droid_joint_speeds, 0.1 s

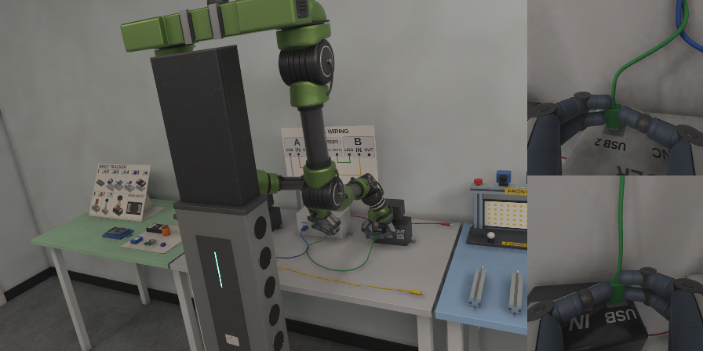R joints 1 -4 84 -29 -67 -89, 464 -245 784, 14 22 -97, -19 96 20, 8, tips 0 -11 126, 12 12 129, -12 16 132. L joints -40 13 63 -26 -86 -52, 456 -53 784, 9 -24 -97, 16 96 -23, 8, tips 0 11 126, 12 -12 129, -12 -16 131. Torso joints 747. Base. Camera -1035 -763 1576, 80 53 -29, 51 -85 -15

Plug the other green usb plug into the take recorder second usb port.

[0.00, 0.01, -0.01, 0.00, 0.00, 0.00, 1.00, 0.000, 0.000, 0.000, 0.000, 0.000, 0.000, 0.000, 0.000, 0.000, 0.05, 0.06, -0.08, -0.01, 0.03, -0.03, 1.00, 0.000, 0.000, 0.000, 0.000, 0.000, 0.000, 0.000, 0.000, 0.000, 0.000, 0.000, 0.000, 0.00]
